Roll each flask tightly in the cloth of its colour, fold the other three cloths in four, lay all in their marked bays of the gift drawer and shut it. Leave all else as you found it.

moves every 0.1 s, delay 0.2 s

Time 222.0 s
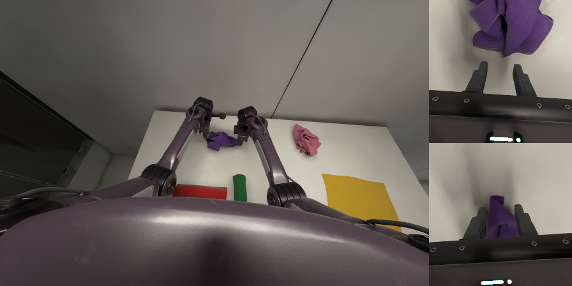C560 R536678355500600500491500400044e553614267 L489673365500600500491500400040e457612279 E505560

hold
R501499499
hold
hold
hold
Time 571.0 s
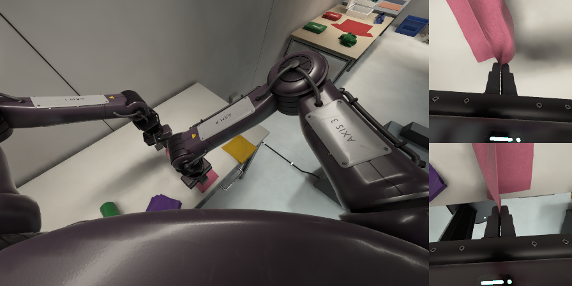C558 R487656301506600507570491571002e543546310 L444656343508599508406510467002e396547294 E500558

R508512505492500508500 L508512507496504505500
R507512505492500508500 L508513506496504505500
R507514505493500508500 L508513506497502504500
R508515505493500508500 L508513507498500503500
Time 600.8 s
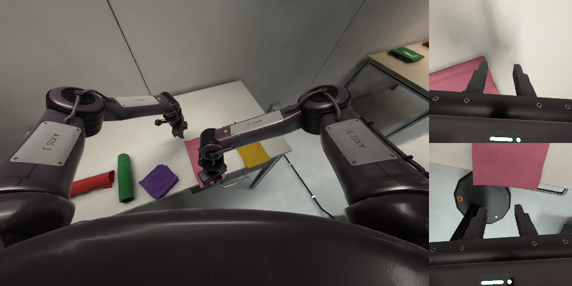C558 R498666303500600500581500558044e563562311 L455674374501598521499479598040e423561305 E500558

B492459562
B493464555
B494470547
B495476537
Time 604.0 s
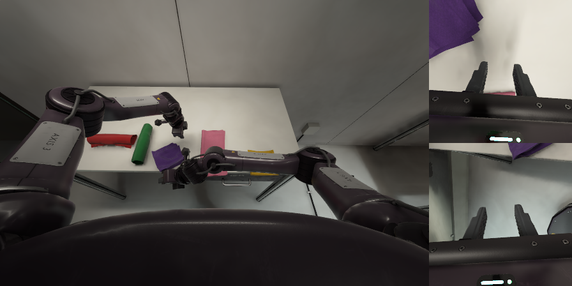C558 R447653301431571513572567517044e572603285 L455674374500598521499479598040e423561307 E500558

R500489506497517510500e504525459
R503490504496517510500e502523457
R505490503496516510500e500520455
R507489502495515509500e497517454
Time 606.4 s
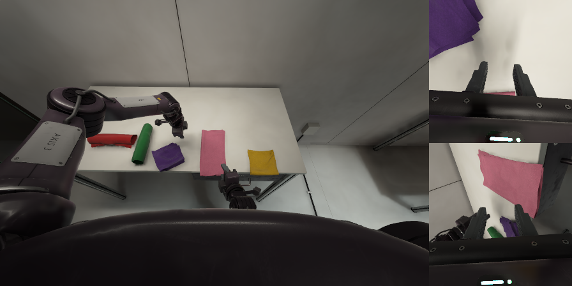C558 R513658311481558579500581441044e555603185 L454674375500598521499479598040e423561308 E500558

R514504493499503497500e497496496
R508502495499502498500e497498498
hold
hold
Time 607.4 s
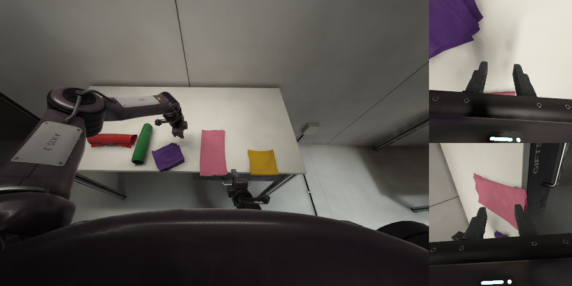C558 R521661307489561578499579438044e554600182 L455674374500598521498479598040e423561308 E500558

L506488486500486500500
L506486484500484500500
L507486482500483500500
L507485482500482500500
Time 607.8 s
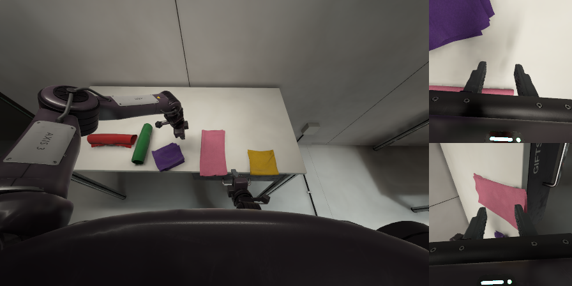C558 R521661307489561578499579438044e554600182 L456670370497598521482479596044e420559307 E500558

L506485482500483500500
L507486483500484501500
L506488484500484501500
L505490487500488500500
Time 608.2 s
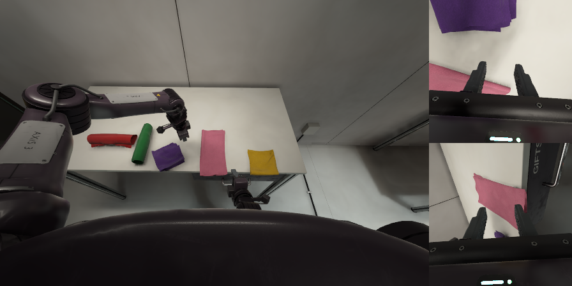C558 R521661307489561578499579438044e554600182 L459664362492598519457479588044e417557307 E500558

L503493491500492500500
L502497495
L501499498499499500500
hold
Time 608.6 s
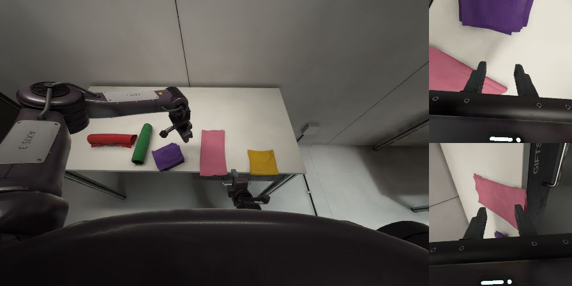C558 R521661307489561578499579438044e554600182 L461660358488598518443478579044e417557307 E500558

hold
hold
L502500498
L505502496500500499500
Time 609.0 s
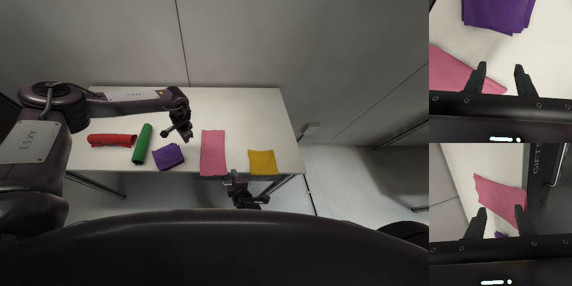C558 R521661307489561578499579438044e554600182 L461660358488598517443479579044e417557307 E500558

L510505494500500497500
L515507492499500495500
L520509489498500493500
L525511485498500491500e499516497
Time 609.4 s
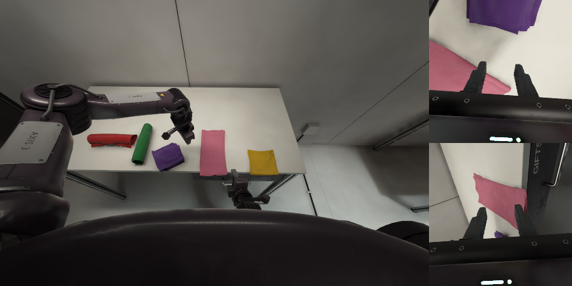C558 R521661307489561578499579438044e554600182 L465663356492598516442482580044e417558307 E500558

L529512483498500490500e497519495
L534512481498500488500e498519495
L538512479497499487500e499521494
L541511477497498486500e498523492
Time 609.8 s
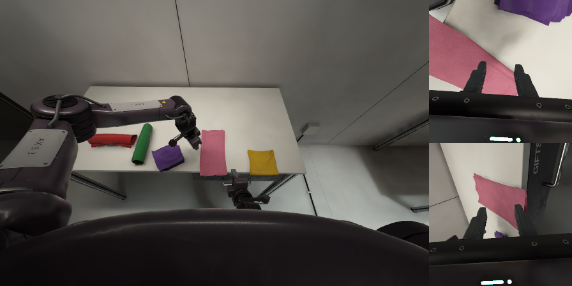C558 R521661307489561578499579438044e554600182 L478668349508599513440495580044e416566305 E500558

L544508476497497484500e497525490
L546505476497496482500e496526488
L546502476497495481500e496528485
L544499478496493481500e496529483
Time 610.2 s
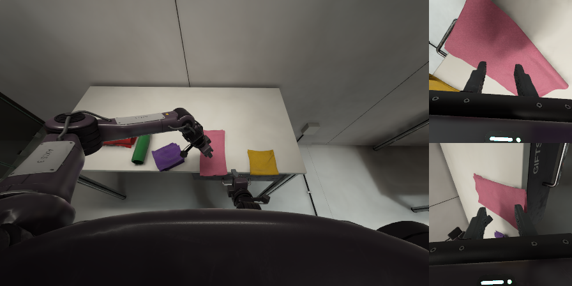C558 R521661307489561578499579438044e554600182 L497672339531595509437513577044e415577301 E500558

L543495480496491480500e496529481
L541491483497490480500e495529478
L536487487497489480500e495529475
L530485492497487480500e495528472
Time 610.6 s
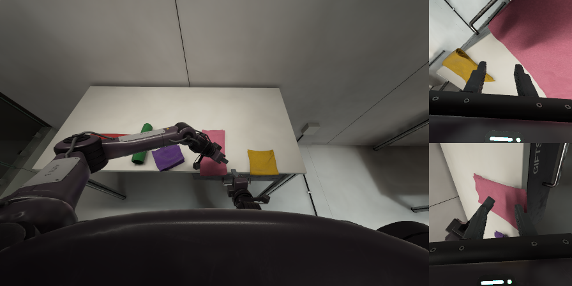C558 R521661307489561578499579438044e554600182 L516670330556582509436537567044e413589292 E500558

L523483497497485480500e494527469
L515482502497483481500e494526466
L507482506497481482500e494524464
L497484510497480483500e494521462
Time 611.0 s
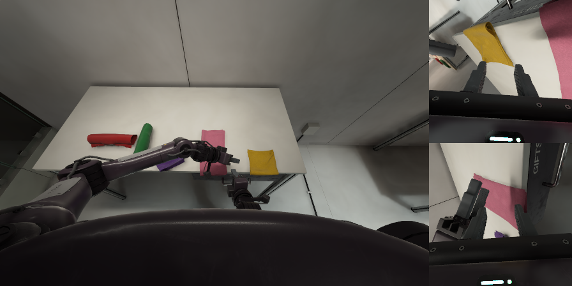C558 R521661307489561578499579438044e554600183 L527663329575563520437559550044e411602279 E500558

L487487514497479485500e494518460
L477489516498477487500e494515459
L467492517498476488500e494512457
L458496516499476490500e494509457
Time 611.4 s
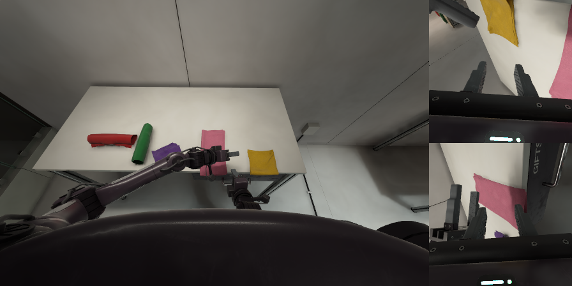C558 R521661307489561578499579438044e554600183 L521657336577547543440576526044e408610261 E500558

L450499515499476492500e494506457
L443501512499475494500e494503457
L437503508499475496500e494499457
L432505503500476498500e495496458
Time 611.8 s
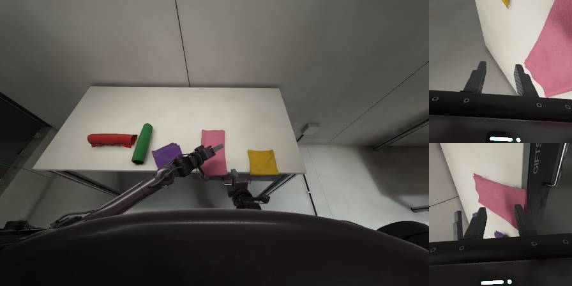C558 R521661308489561578499579438044e554600183 L499656343561539569445584502044e404612242 E500558

L429505498500476499500e495493459
L431504492500477500500e497492461
L438504485499479501500e500492462
L450505478498481500500e506492462
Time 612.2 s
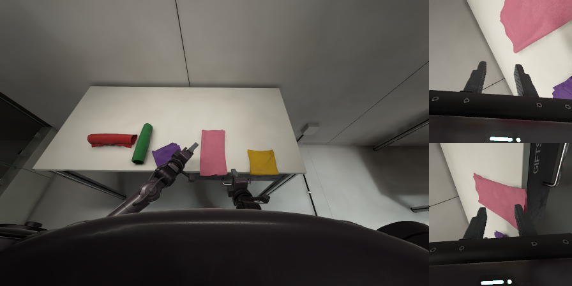C558 R521661308489561578500579438044e554600183 L468659342534539586450585482044e402609224 E500558

L467507471496483498500e514494462
L488509464493485495500e524497460
L510510462492488492500e533500462
L525508465491491490500e537501467
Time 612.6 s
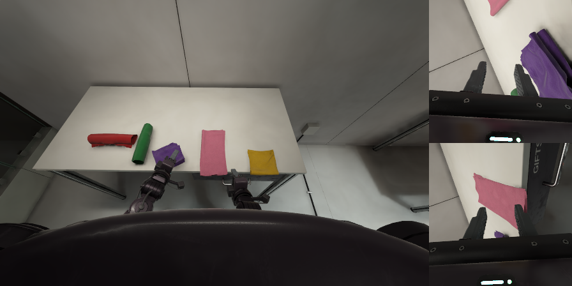C558 R521661308489561578500579438044e554601183 L452662330512544589460584464044e407606207 E500558

L531504471492493489500e536500473
L531500477493495490500e534499478
L529498482494496491500e532497482
L526497485495496492500e530496485
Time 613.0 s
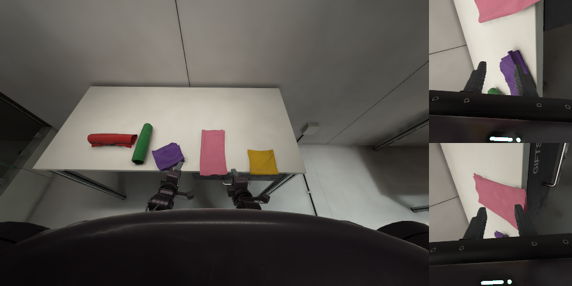C558 R521661308489561578499579438044e554600184 L463664317510554584478583449044e422605194 E500558

L523496487495496492500e527496487
L519495489496497493500e524496489
L516495491497497494500e521495491
L513495494497497495500e518495493
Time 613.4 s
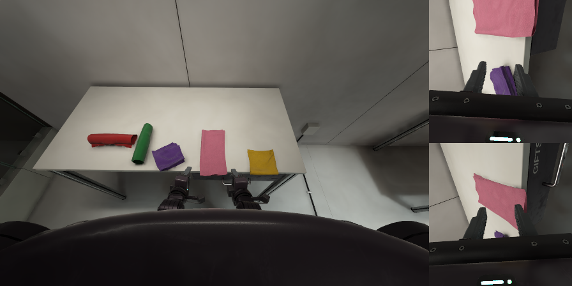C558 R521661308489561578499579438044e554601184 L473663311512558580491581442044e434604188 E500558

L510496495497498496500e515496495
L507497496498499497500e511497496
L505498497499499498500e508497497
L503498499e505498498
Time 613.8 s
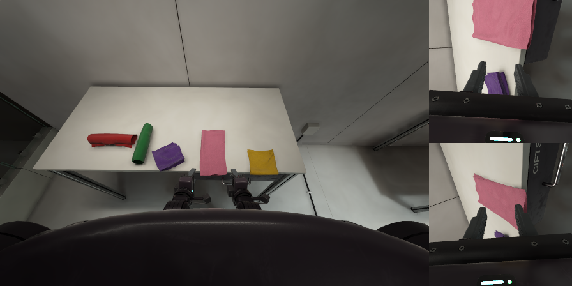C558 R521661308489561578499579438044e553601184 L477661309513561578498579439044e441602185 E500558

hold
hold
hold
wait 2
L499500500
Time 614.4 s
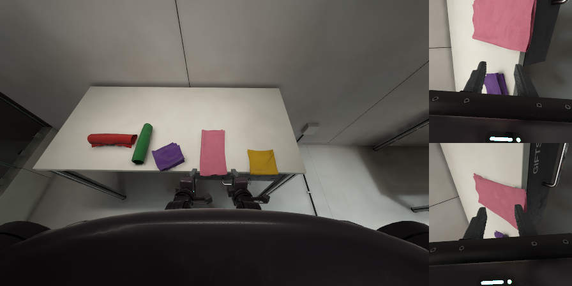C558 R521661308489561578499579438044e554601184 L478661309513561578499579439044e442601185 E500558

hold
hold
R499502500 L500502500
R498504500501500500500 L501505500
R497507500 L502508500501500500500
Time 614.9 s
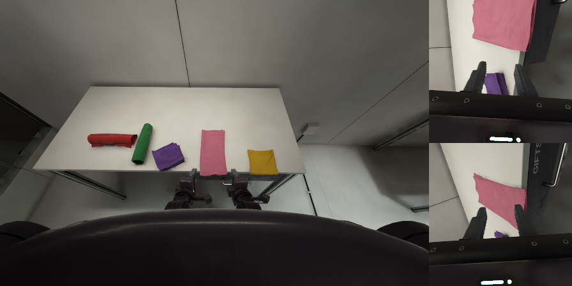C558 R521661308489561578499579438044e553601184 L478661309513561578499579439044e442602185 E500558

R496512500502500500500 L503512500502500499500
R494516501503500500500 L504516501502500499500
R493520501503500500500 L505519501503500500500
R493521502503500500500 L505521501503500500500
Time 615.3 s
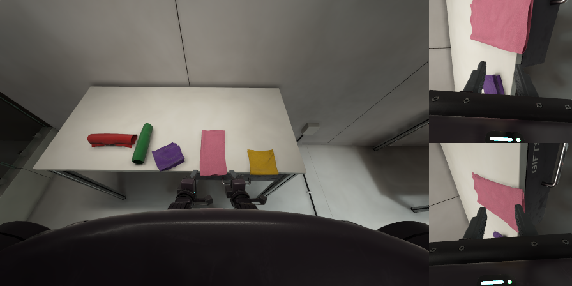C558 R519666308489559580499581441044e553602185 L479667309513559579500580440044e442603187 E500558

R493521502503500500500 L506522501503500500500
R493522502503500500500 L506521503503499500500
R494522502503500500500 L506521503503500500500
R495521505 L505521504502500500500
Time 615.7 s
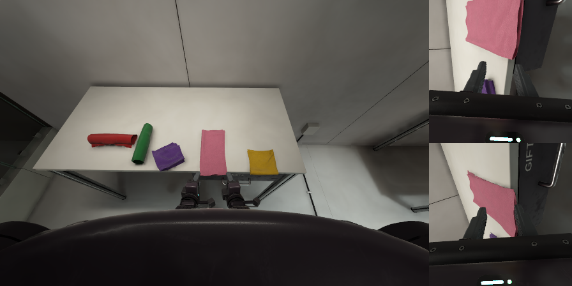C558 R515676309489555583499583445044e552606189 L482676310513555582500583444044e444606190 E500558

R495521507501500500500 L505521507501500500500
R496520510e492510515 L504520510501500500500
R498518514501500500500e493510516 L502518513
R499513517e495511517 L501514517
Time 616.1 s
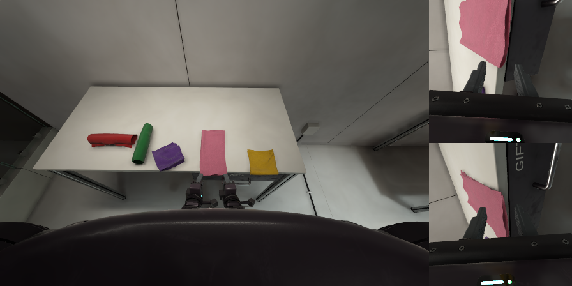C558 R513686313489553584499585447044e549610196 L484686313513553584500585447044e446611196 E500558

R500509519e497510517 L500509519
R500505517e498508515 L500504517
R500502514e498505511 L500501514
R500500509e498503507 L500500509
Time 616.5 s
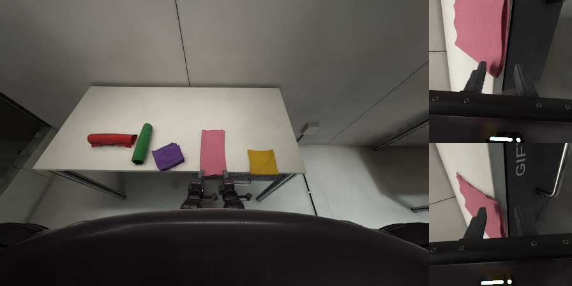C558 R513690320489552585499585447044e548615203 L484690321513553584500585447044e447615203 E500558

R500499504 L500499505
R500499501
hold
L501500499
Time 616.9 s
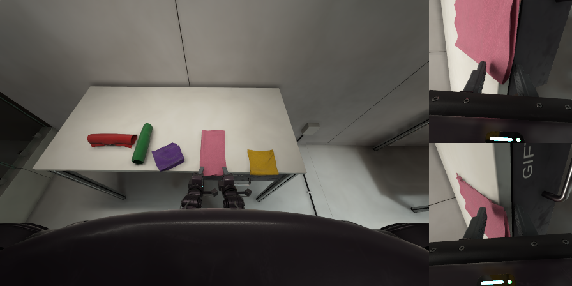C558 R513690323489552584499585447044e547616205 L484690324513553584500585447044e448616206 E500558

hold
hold
hold
R500499500 L500499498
hold
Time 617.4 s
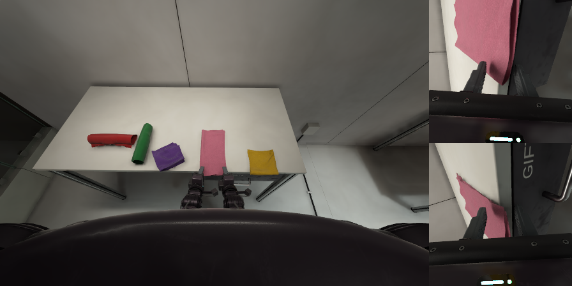C558 R513690324489552584499585447044e547616205 L484690324513553584500585447044e448616206 E500558

hold
R500499499
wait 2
R500499498500500500493 L500499498500500500493
R500499497
R500498496 L500498497
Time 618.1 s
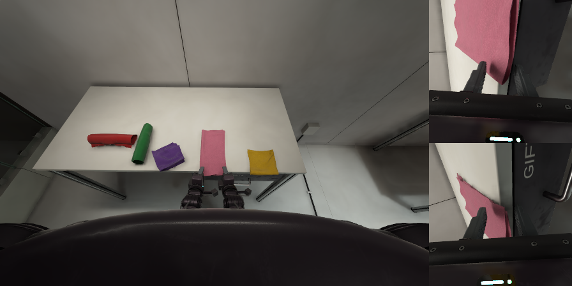C558 R513690324489552584499585447044e547616205 L484690324513553584500585447044e448616205 E500558

R500498496500499500500 L500497496
R500498496 L500497496501500500493
R500498496500500500493 L500498496
R500498496 L500498497500500500493
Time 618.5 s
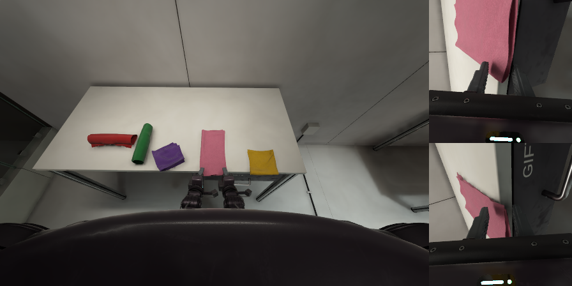C558 R513690322488553584500585447037e548615204 L484690323513553584500585447030e448616204 E500558

R500498497500500500493 L500498498
R500499498 L500499498500500500493
R500500499500500500493
L500500499500500500494
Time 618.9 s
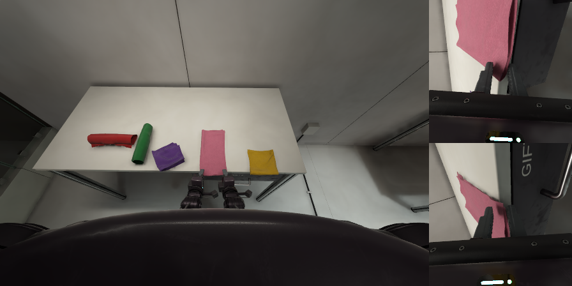C558 R513689321488553584500585447023e548615203 L484689322513553584500585447016e447615204 E500558

R500499500500500500494
L500500500500500500497
R500499499500500500497
L500500499500500500497
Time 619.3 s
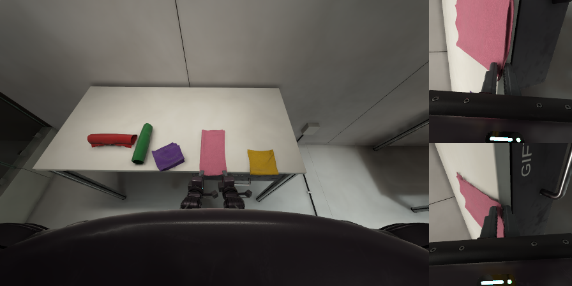C558 R513689321488553584500585447010e548615203 L484689322513553584500585447005e447615204 E500558

R500500499500500500497
hold
hold
hold
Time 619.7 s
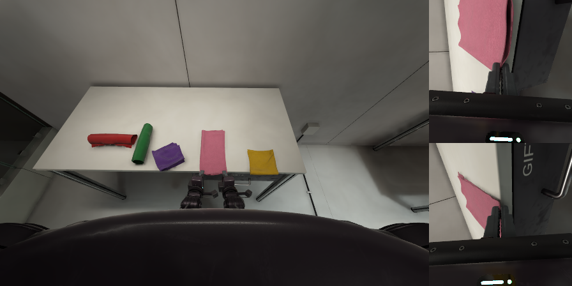C558 R513689322489552584500585447003e548615203 L484688322513552585500585448003e447615204 E500558

R500500498 L500501497498501501504
R500498498498500500504 L500499496
R500495497 L499495497497500500500
R500491497497500500500 L499490497497500500500e503496493
R500485497496500500500 L499485497496500501500
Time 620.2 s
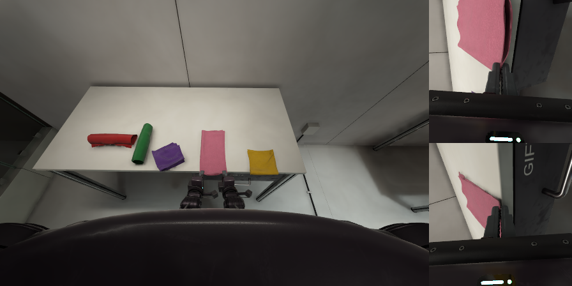C558 R513688321489553584500584446003e548614202 L484688321513553583499584446003e447615203 E500558

R500482498496500500500 L500483498495500501500
R500481500495500500500 L500481500495500500500
R500481502494500500500 L499481501495500500500
R499480503494500500500 L499480503495500500500
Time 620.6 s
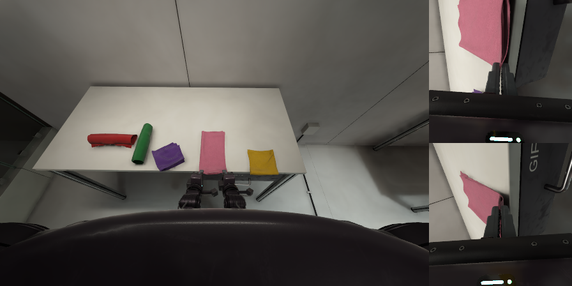C558 R513681321488558580500581441003e548613199 L484681321513559580498580441003e448613200 E500558

R499480503495500500500e499501502 L500481503494500500500
R499481503495500500500e505504505 L500481503494500500500
R500481504494500500500e502504506 L500480503495500500500
R500481503494500500500 L500480503495500500500
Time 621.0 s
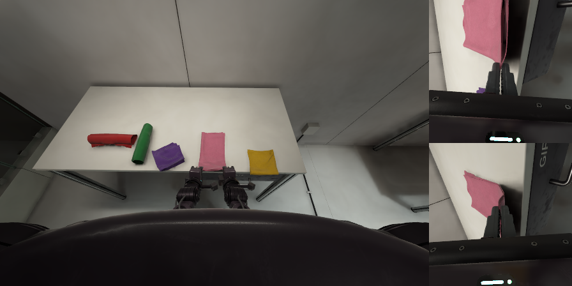C558 R512672322488565575500575434003e548613200 L484673322513566574498575434003e449613199 E500558

R500481503495501500500 L500481503494500500500
R499481503495501500500 L499482503494500500500
R499482503494500500500e499506512 L499482503495500500500
R500485503495500500500e506508514 L499485503496500500500
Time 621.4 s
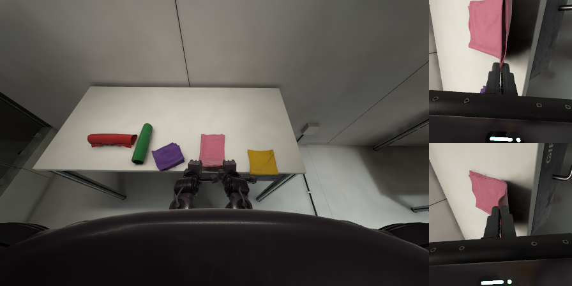C558 R512664324488571569499570428003e545614202 L483664324513572568498569428003e451614202 E500558

R501488503497500500500e506507513 L500488503496500500500
R501492501498500500500 L501491502497500500500
R500494500498500500500 L501494500
hold
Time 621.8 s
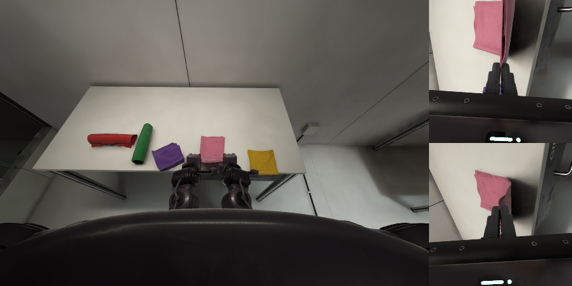C558 R512658325488576564499565424003e547617207 L483658325513576564498564423003e453615205 E500558

hold
hold
hold
hold
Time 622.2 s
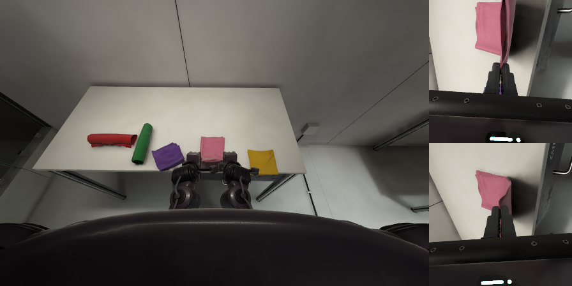C558 R512657325488577563499564423003e547617208 L483657325513577563498564423003e453615205 E500558

hold
R500499499e516504507
Re531508514
Re535508518
Re534506519
Re533504520 L500499499
